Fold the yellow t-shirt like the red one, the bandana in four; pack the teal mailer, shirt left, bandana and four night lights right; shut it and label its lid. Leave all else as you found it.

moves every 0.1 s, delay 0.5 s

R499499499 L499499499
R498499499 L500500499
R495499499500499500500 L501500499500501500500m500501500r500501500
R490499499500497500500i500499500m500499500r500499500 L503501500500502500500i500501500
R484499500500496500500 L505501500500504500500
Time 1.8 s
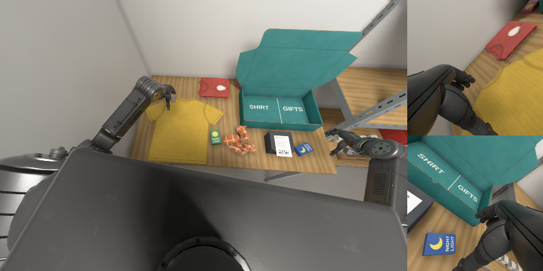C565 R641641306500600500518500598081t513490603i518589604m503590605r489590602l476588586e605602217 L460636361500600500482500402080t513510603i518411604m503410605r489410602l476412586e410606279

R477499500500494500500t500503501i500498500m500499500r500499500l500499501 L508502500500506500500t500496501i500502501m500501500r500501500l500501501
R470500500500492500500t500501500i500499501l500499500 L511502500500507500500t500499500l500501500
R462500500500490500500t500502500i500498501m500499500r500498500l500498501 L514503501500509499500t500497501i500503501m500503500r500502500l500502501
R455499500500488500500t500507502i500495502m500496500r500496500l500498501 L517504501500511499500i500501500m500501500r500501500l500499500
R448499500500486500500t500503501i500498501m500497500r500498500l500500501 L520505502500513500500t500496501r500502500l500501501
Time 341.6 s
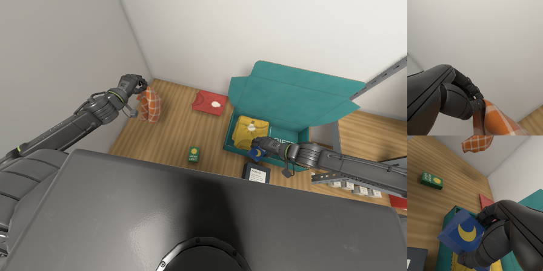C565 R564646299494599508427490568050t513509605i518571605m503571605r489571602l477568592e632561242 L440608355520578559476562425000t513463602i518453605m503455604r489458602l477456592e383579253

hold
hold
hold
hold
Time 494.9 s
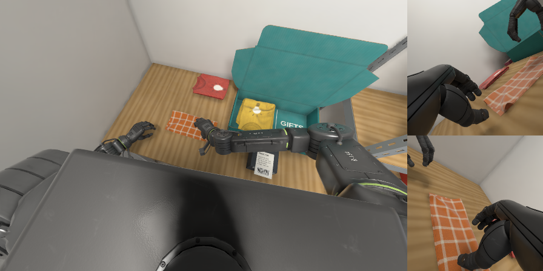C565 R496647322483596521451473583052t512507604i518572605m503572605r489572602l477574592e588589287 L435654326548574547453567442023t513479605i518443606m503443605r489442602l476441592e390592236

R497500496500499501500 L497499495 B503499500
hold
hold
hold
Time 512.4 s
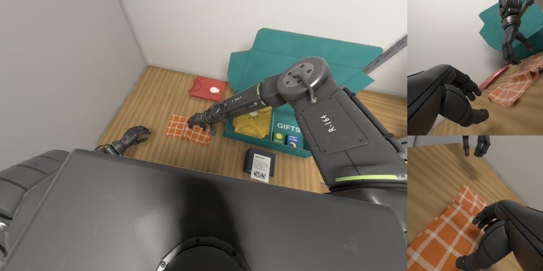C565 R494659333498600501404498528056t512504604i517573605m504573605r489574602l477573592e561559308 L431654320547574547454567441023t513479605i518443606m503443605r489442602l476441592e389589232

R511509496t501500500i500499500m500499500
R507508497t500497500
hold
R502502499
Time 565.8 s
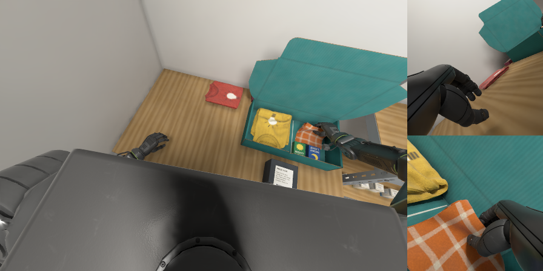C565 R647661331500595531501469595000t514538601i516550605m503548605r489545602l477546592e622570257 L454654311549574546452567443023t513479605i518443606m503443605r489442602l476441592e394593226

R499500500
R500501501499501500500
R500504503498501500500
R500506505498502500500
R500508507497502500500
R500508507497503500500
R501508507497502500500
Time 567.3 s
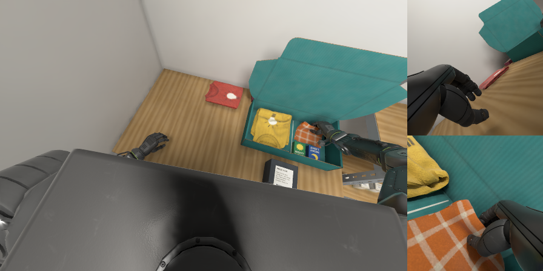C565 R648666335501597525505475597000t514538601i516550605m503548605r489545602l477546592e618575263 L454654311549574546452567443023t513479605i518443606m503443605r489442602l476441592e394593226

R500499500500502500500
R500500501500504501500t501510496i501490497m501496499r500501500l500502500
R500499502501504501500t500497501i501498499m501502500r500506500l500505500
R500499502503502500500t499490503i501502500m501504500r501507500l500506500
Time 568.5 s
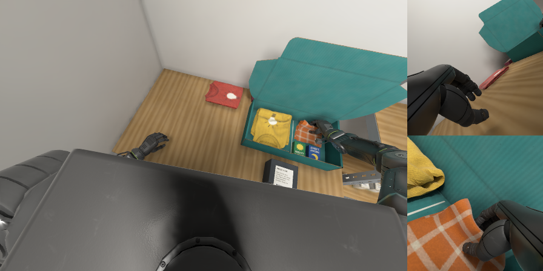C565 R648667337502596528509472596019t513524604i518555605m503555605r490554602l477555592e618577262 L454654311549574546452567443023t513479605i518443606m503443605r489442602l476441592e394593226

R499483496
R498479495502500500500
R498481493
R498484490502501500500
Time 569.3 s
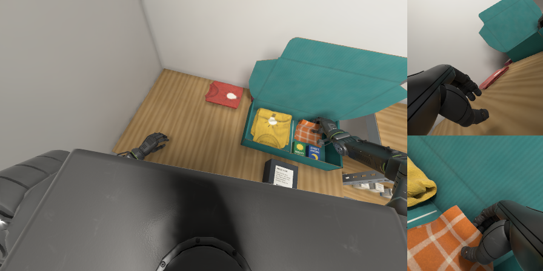C565 R648660337504593537509463592030t513518604i518561605m503560605r489561602l477563592e621575257 L454654311549574546452567443023t513479605i518443606m503443605r489442602l476441592e394593226

R494478480502502500500
R494478480502502500500
R494478480
R494478480502501500500
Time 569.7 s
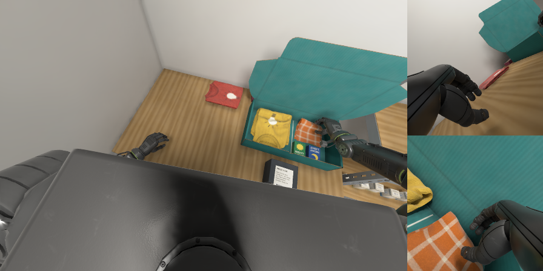C565 R647655333505592539512461591030t513518604i518561605m503560605r489561602l477563592e625571249 L454654311549574546452567443023t513479605i518443606m503443605r489442602l476441592e394593226

R494478480502501500500
R493479481502501500500
R494481485
R495485488501501501500
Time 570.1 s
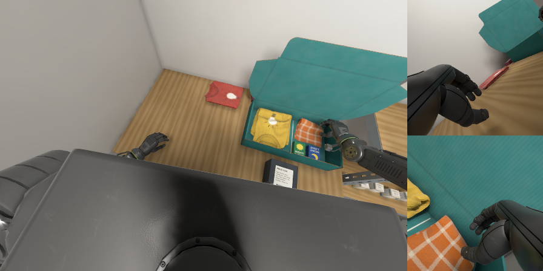C565 R646648327507591541514458590030t513518604i518561605m503560605r489561602l477563592e628565239 L454654311549574546452567443023t513479605i518443606m503443605r489442602l476441592e394593226

R497491493
hold
R499499499500500500500
hold
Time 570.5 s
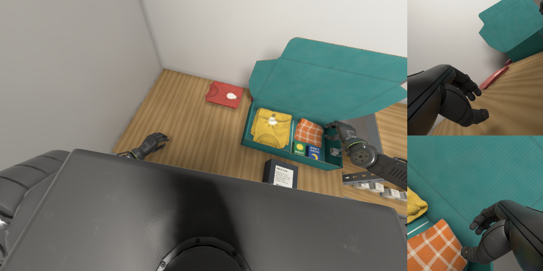C565 R644641320508590543516456589030t513518604i518561605m503560605r489561602l477563592e630559231 L454654311549574546452567443023t513479605i518443606m503443605r489442602l476441592e394593226

hold
hold
R499498499 L499499500
R499497497t500499500m500501500r500501500 L500498501499500499500
R498495495 L500497502498500498500
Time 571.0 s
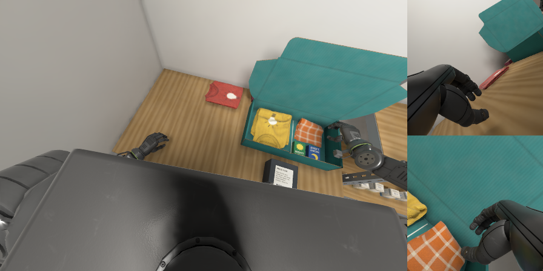C565 R644638318507590543517456588030t513518604i518561605m503560605r489561602l477563592e630555228 L454654311549574546452567443023t513479605i518443606m503443605r489442602l476441592e394593226

R496494492499499500500t500499500i500501500m500501500r500501500l500501500 L501496503497500497500i500499500
R495492489 L501494505496501495500
R494490486498498500500t500498500i500502500m500502500r500502500l500502500 L501491506496501494500m500499500r500499500l500499500
R493487483498498500500 L502489508495501493500
R492485480498497500500t500498500i500502500m500502500r500502500l500502500 L504488509493501492500t500501500m500499500r500499500l500499500
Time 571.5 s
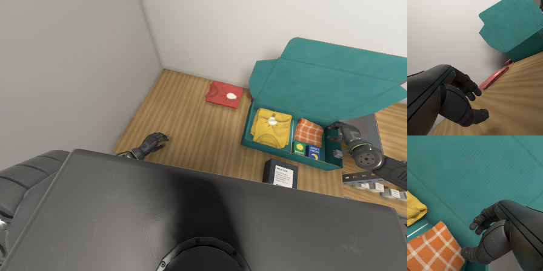C565 R643637318508590543517456588030t513518604i518561605m503561605r489561602l477563592e630555228 L454653312549574545452566443023t513479605i518443606m503443605r489442602l476441592e394593226

R491484477498497500500 L506486512492501491500
R489484474497497500500t500498500i500502500m500502500r500502500l500502500 L507484514491501490500t500502500i500499500m500499500r500499500l500499500
R488486471497497501500t500498500i500502500 L509483516490501488500
R487488469497497501500t500498500i500502500m500502500r500502500l500502500e494481476 L510482517490502488500i500498500m500499500r500499500l501498500
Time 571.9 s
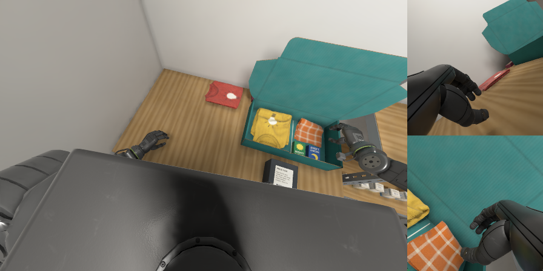C565 R642635314507591542515458589033t512517604i518562605m503562605r489563602l477564592e630552225 L454651313553574542455566440024t513479605i518442606m503442605r489442602l476441592e392592229

R487492468497496501500t500498500i500502500r500502500l500502500 L512481518490502487500
R487494468497496500500t500498500i500502500m500502500r500502500l500502500 L513481518489502487500t500501500m500499500r500499500
R486497467496496500500t500498500i500502500m500502500r500502500l500502500 L514481518489501487500l500499500
R486497466496496500500t500498500i500502500m500502500r500502500 L514481519489501488500t500501500i500499500m500499500r500499500
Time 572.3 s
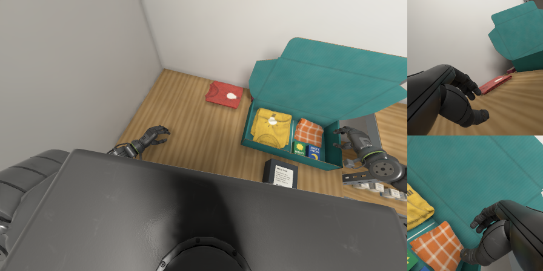C565 R639630306506592540512460591037t512515604i518564605m503565605r489565602l477567592e629546219 L457646317561571534461565434026t513480605i518442606m503441605r489441602l476440592e389591234

R486497466497496501500t500498500i500502500m500502500r500502500l500502500 L515481520489501488500m500499500r500499500
R486497466497496501500t501497500i500502500m500502500r500502500 L516480521489502487500t500502500m500499500r500499500l500499500
R486498467497496501500i500502500m500502500r500502500l500502500 L517480521490502487500m500499500r500499500
R486498467496496500500t500498500i500502500m500502500r500502500 L518480521490502487500i500499500m500499500r500499500l500499500
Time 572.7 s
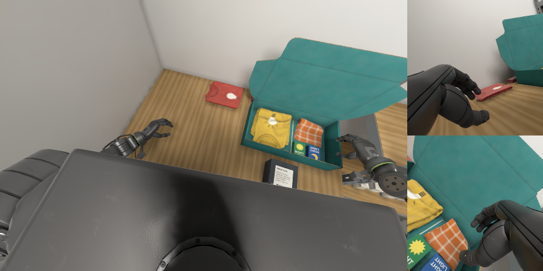C565 R635627296504593537509463593042t512512604i518567605m503567605r489567602l477569592e627540211 L462640323572565524469562427028t513481605i518440606m503440605r489440602l477438592e387590243

R487498467497496500500t500498500i500502500m500502500r500502500l500502500 L520481521489501488500m500499500r500499500l500499500
R486498466497496500500t500498500i500502500m500502500r500502500l500502500 L522481521489501488500t500501500i500498500m500498500r500498500l500498500
R486499465497496501500t500498500i500502500m500502500r500502500 L525481521489501488500
R486498465497496501500t500498500i500502500m500502500r500502500l500501500 L527480522490501487500t500501500
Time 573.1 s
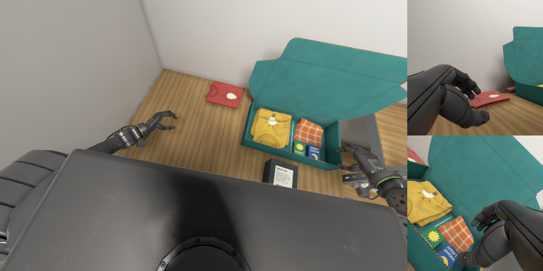C565 R631626284503594533505467594047t513510604i518569605m503569605r489569602l477571592e625534206 L467634330581556515477555420030t513482605i518439606m503439605r489439602l477437592e386589252

R486499465496496501500t500498500r500502500l500501500 L530480522489501487500t500501500m500499500l500499500
R485498465496496500500t500497500i500502500m500502500r500502500l500502499 L531480523489501487500t500502500i500499500r500499500l500499500
R486499464496496500500m500502500 L534480523489502488500m500499500l500499500
R485499464497496500500t500498500i500502500m500502500r500502500l500502499 L536480523490502488500m500499500r500499500l500499500
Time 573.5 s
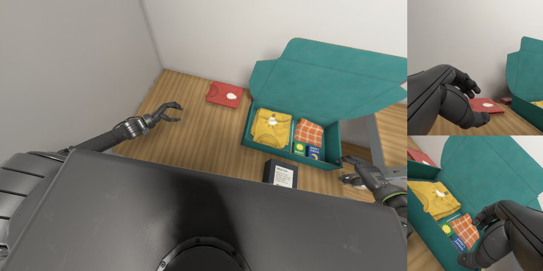C565 R626626273502595530501470595051t513508604i518571605m503571605r489572602l477574592e622528202 L475627337589545507483548414033t512483605i518438606m503437605r489437602l477435592e388590261

R486499464497496500500t500498500i500502500m500502500l500503499 L538480523490501488500t500501500i500499500m500499500r500499500l500499500
R486499464497496500500t500498500i500503500m500502500r500502500l499505499 L539480523489501488500t500501500i500498500m500499500r500499500l500499500
R485499465497496501500t500498500i500502500r500502500 L540481522489501488500t500502500m500499500r500499500l500499500
R485499466497497501500t500498500i500502500m500502500r500502500 L539481522490501488500m500499500r500498500l500499500
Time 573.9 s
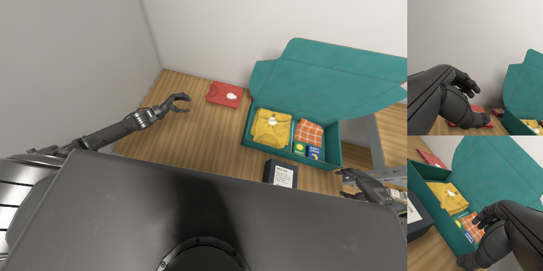C565 R622626261500597526496474596056t513505604i518574605m503574605r489574602l477575592e619522201 L485620344595532501488539409035t512485605i518437606m503436605r489436602l477434592e392593270

R487499469497497500500e495492498 L537483520491501489500l500499500
R488499471497497500500t500498500m500502500r500501500l500501500e495494497 L534484519492501491500m500499500l500499500
R490500475t500499500r500501500 L530487516493501492500
R491500478498498500500t500499500i500501500l500501500 L526488514494500493500
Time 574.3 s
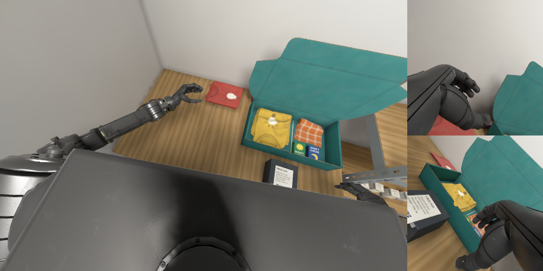C565 R617625249499597523492477597061t513503604i518576606m503576605r489576602l477577591e617517200 L498613352598518496491529405038t512486605i518435606m503435606r489435602l477433592e400597281

R492500482498498500500 L521491511495500494500
R493499486 L517492508496500496500t500501500i500499500l500499500
R495499490 L511495506497500497500
R497499493 L507496503
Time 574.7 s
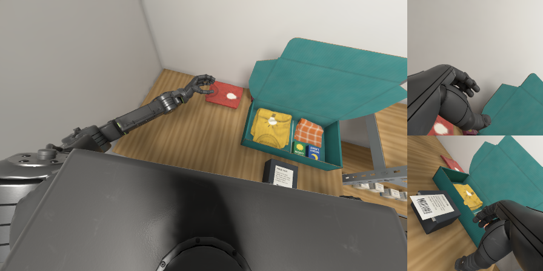C565 R613625240499598520489480597064t513501604i518578606m503578605r489578602l476579590e615514199 L509608358600506493492520402040t512487605i518434606m503434606r489433602l477432592e410600290

R498500495
hold
L499499499
hold
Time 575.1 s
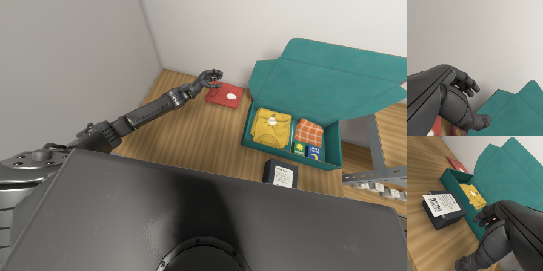C565 R611625234498598518487482597066t512500604i518578606m503578605r489578602l476580590e614513199 L517605362600498492493515401040t512487605i518434606m503434606r489433602l477432592e417601295

hold
hold
hold
R498499500 L497499499
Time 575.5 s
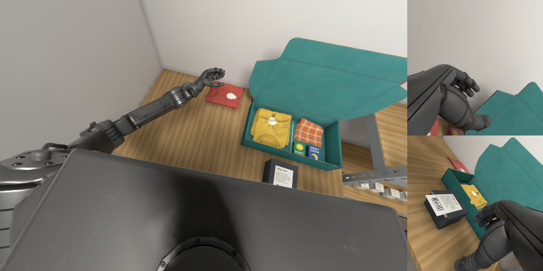C565 R610625232498598518487482598066t512500604i518578606m503578605r489578602l476580590e614513199 L520604364600497492493513401041t512488605i518434606m503434606r489433602l477431592e419601296

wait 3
R499500499
hold
hold
B502497501
B509488502
B520476504
B529464506
B534458507
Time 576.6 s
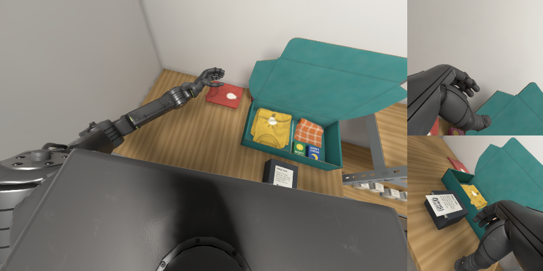C565 R610625232498598518487482597066t512500604i518578606m503578605r489578602l476580590e614513199 L519604364600497492493513401041t512488605i518434606m503434606r489433602l477431592e419601295

B535456507
B532459506
R496498498500500500500 B526467505
B516479504
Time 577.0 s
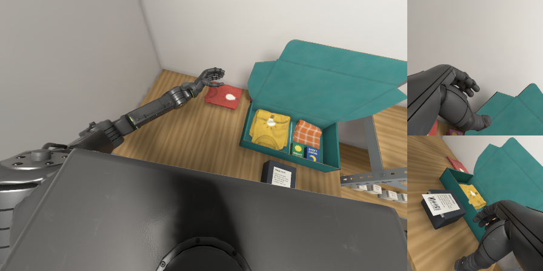C565 R611625232499598518487482597066t513500604i518578606m503578605r489578602l476580590e617513200 L520603364600496492493514401041t512488605i518434606m503434606r489433602l477431592e421601297

hold
hold
hold
hold
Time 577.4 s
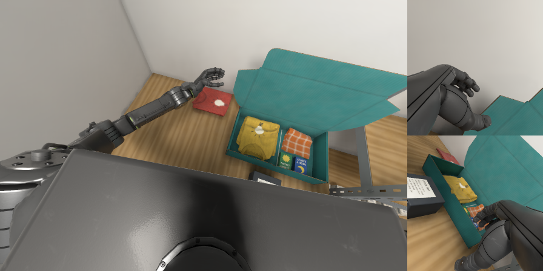C565 R609626232498598517487482598066t513500604i518578606m503578605r489578602l476580590e612513198 L519604363600497492493513401041t512488605i518434606m503434606r489433602l477431592e417601294

hold
hold
hold
hold
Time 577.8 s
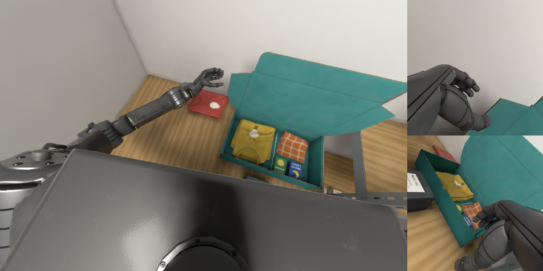C565 R609625231498598517487482598066t513500604i518578606m503578605r489578602l476580590e613513198 L518604363600497492493513401041t512488605i518434606m503434606r489433602l477431592e417601294

hold
hold
hold
hold
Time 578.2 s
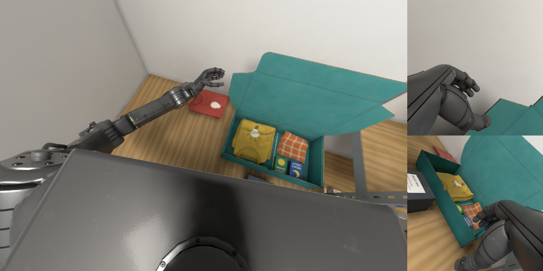C565 R610626232498598517487482598066t513500604i518578606m503578605r489578602l476580590e614513199 L519604363600497492493513401041t512488605i518434606m503434606r489433602l477431592e418601295

L502499499
L506499499t501499500i500501500m500501500r500501500l500501500
L511499499
L516499499t500498500i500502500m500502500r500502500
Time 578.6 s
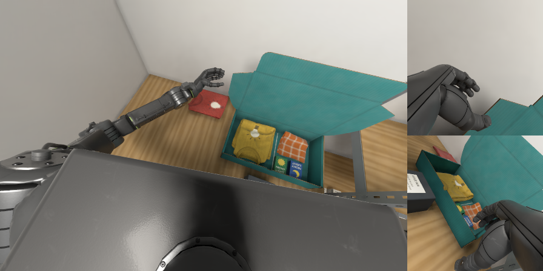C565 R610625232498598518487482598066t513500604i518578606m503578605r489578602l476580590e614513199 L519604364600497492493513401041t512488605i518434606m503434606r489433602l477431592e419601296

L520499498t500495499i500504499l500502500
L521499497t500498500m500503500r500502500l500501500
L520499495t500497500i500503500m500502500r500502500l500503500
L519499493t500492499i500505499m500503499r500504500l500505500
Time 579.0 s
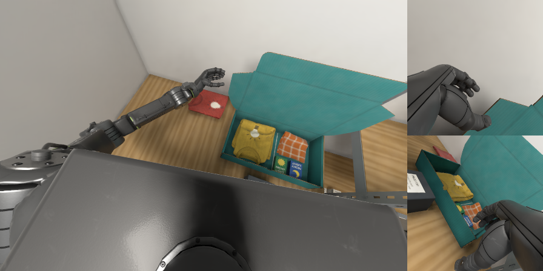C565 R610625232498598517487482598066t513500604i518578606m503578605r489578602l476580590e614513199 L520604363600497492493513401041t512488605i518434606m503434606r489433602l477431592e419601296

L519499492t500497500i500502500m500503500l500503500
L518499492t500494499i500503500m500503500r500504500l500503500
L515499493t500501500i500500501r500502500l500501500
L512499494t500496500i500502500l500502500
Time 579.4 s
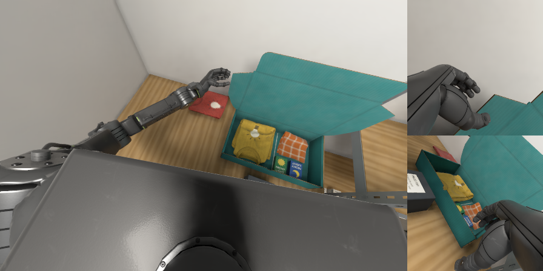C565 R610625232498598517487482598066t513500604i518578606m503578605r489578602l476580590e614513199 L526604363600496492493513401035t513484604i518438605m503436606r489435602l477433592e425603296

Lt500502501i499500500
L502499497
Lt500502500i500499500
hold
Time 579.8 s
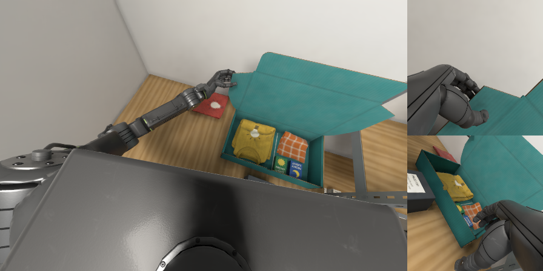C565 R610625232498598517487482598066t513500604i518578606m503578605r489578602l476580590e614513199 L533603361600497492493513401026t513480604i518441605m503440605r489440602l477437592e430606296

hold
hold
L497500494501501499500t500498500i500501500m500501500r500502500l500502500
L494500488503502498500t500492498i500504499m500502499
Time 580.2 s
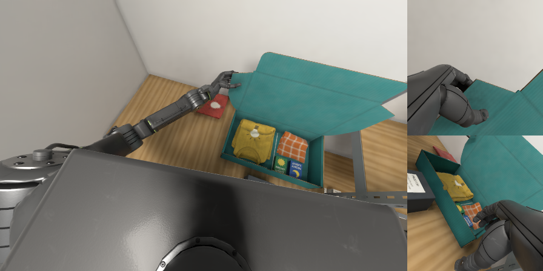C565 R610626232498598517487482598066t513500604i518578606m503578605r489578602l476580590e614513199 L536603360600497492493513401025t513479605i517442605m503441605r489440602l477439592e432607295

L492501483505504498500t500498500i500501500m500501500
L491502481507506498500t501493499i500504500m500502500
L491502480508507498500t500501500i500499500m500499500r500503500l500503500
L491504478509508498500t500503501i500501500m500501500r501500500l500500499
L490505476511509498500i500499500r500499500l500499500
L489507475512510498500i500501500
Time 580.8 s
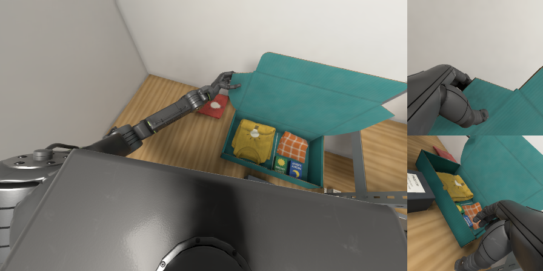C565 R610626232498598517487482598066t513500604i518578606m503578605r489578602l476580590e614513199 L536604358600496492492514401022t513477604i518443605m503442605r489442602l477440592e432608294

L489508474513510499500i500502500
L489509474513510499500
L490510476512510499500i500503500
L491511478511509499500i500504499
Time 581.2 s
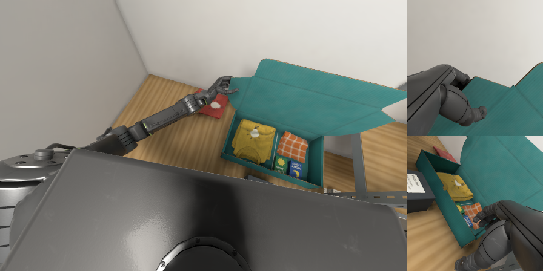C565 R610625232498598518487482598066t513500604i518578606m503578605r489578602l476580590e614513199 L533604352599495484486523404020t513475604i518442605m503442605r489444602l477442592e428607293

L493510482510508500500
L494508485508506500500i499504499
L495506489506504500500
L497504493504503500500
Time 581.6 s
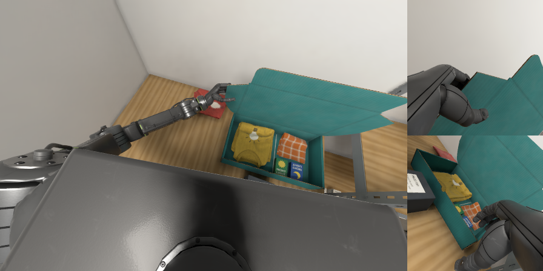C565 R610625232498598517487482598066t513500604i518578606m503578605r489578602l476580590e614513199 L530607343596497473476537410023t513478605i518441606m503443605r489442602l477441592e423605294

L498502496
hold
hold
hold
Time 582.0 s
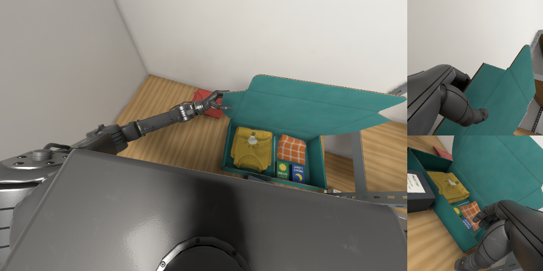C565 R610625232498598518487482598066t513500604i518578606m503578605r489578602l476580590e614513199 L528611337593500464469547417022t513478605i518443605m503443605r489442602l477441592e422604294

hold
Li501503499
hold
hold
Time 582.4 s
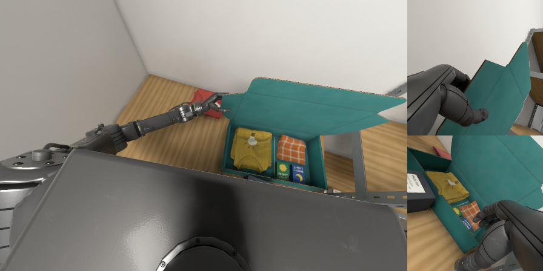C565 R610625232498598517487482598066t513500604i518578606m503578605r489578602l476580590e614513199 L527612335592501462466550420022t513478605i517443605m503443605r489442602l477441592e421604294

hold
hold
Li499502500
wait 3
L499500501t500505500i500497500m500495500r500496500l500496500
L500499504
L501499506i500497500
L502499508i500498500
L502500509
L501499509
L501499508
L501499507
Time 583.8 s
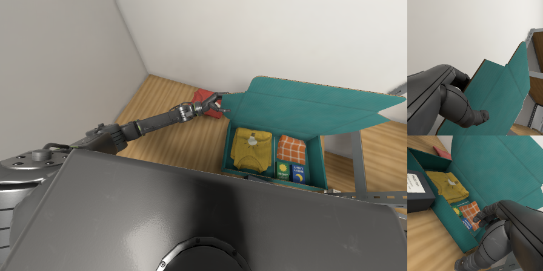C565 R610625232498598518487482598066t513500604i518578606m503578605r489578602l476580590e614513199 L527612336592501462466550420029t513482605i517440605m503440605r489439602l476438592e422604295

hold
hold
hold
hold
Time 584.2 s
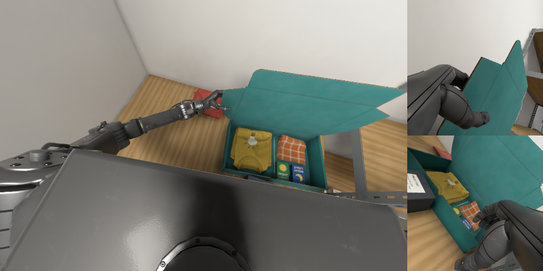C565 R610625232498598518487482598066t513500604i518578606m503578605r489578602l476580590e614513199 L528612339592501462466550420032t513483605i517438605m503438605r489438602l476437592e424603296

hold
hold
hold
hold
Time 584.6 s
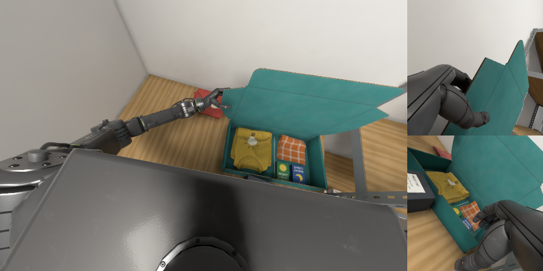C565 R610625232498598518487482598066t513500604i518578606m503578605r489578602l476580590e614513199 L529612341592501462466550420032t513483605i517438605m503438605r489438602l476437592e425603298

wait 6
L497500500
L495500501
L491499502500500501500
L487499503500501502500
L482499505
L477499506499502503500
L474499506499502503500
L473499506499502504500
L475499504499502504500
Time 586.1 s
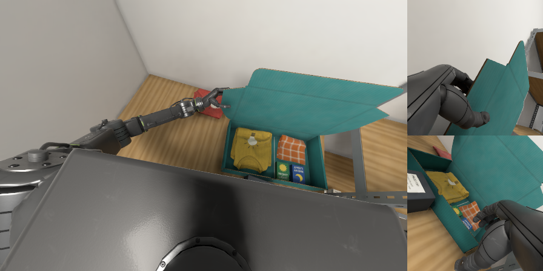C565 R610626232498598518487482598066t513500604i518578606m503578605r489578602l476580590e614513199 L528612341592502462466550420032t513483605i517438605m503438605r489438602l476437592e424602298

L478499503499502504500
L483499500500503504500
L488499498502504505500
L493500495507505507500
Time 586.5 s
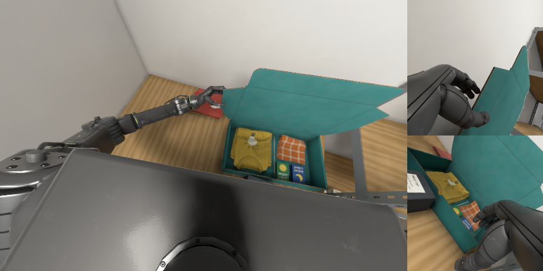C565 R610625232498598518487482598066t513500604i518578606m503578605r489578602l476580590e614513199 L521612343592504460463548420032t513483605i517438605m503438605r489438602l476437592e419599299

L495501492511507509500r500499500l500499500
L497503489514508511500
L497504486515509512500t500501500
L497506484515509512500
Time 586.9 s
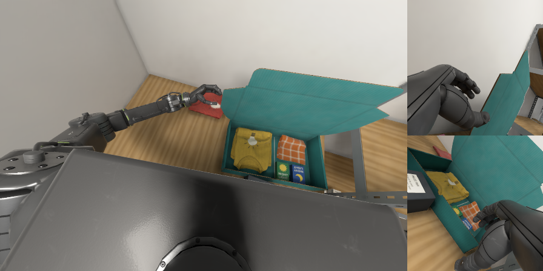C565 R610625232498598518487482598066t513500604i518578606m503578605r489578602l476580590e614513199 L514612345591508458459545421032t513483605i517438605m503438605r489438602l476437592e414595299

L497508482515510512500m500499500
L498509481515510512500
L498510480516509512500i500499500l500499500
L499511480516509511500
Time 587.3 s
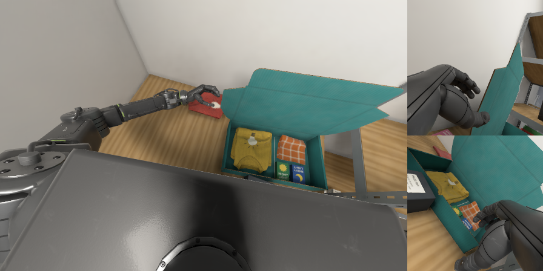C565 R610625232498598518487482598066t513500604i518578606m503578605r489578602l476580590e614513199 L512613342586521454450548428032t513483605i517438605m503438605r489437602l476436592e412590302

L499512480516509511500t500501500r500499500
L500512481515510512500
L501512481515509512500
L502511483515509512500
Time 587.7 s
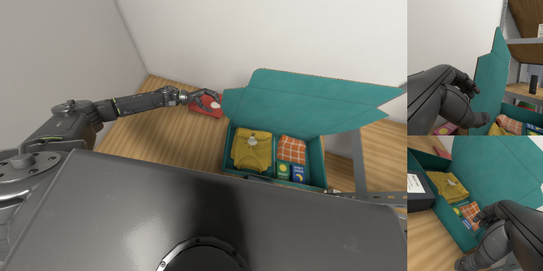C565 R610625232498598518487482598066t513500604i518578606m503578605r489578602l476580590e614513199 L511616337577541450436551443033t512484605i517438605m503438605r489437602l476436592e409585304

L503511485514509511500m500499500
L505510486514509511500
L506511487513508510500
L507511486513508510500
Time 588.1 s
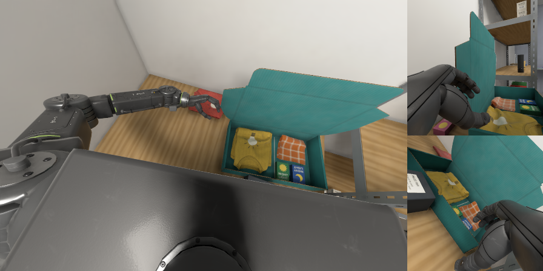C565 R610625232498598518487482598066t513500604i518578606m503578605r489578602l476580590e614513199 L511621331565559452424551460034t512484605i517437605m503437605r489437602l476435592e408581306

L509512486513508510500
L511512485513508510500
L512512485514508510500i500499500l501499500
L513512485513508510500
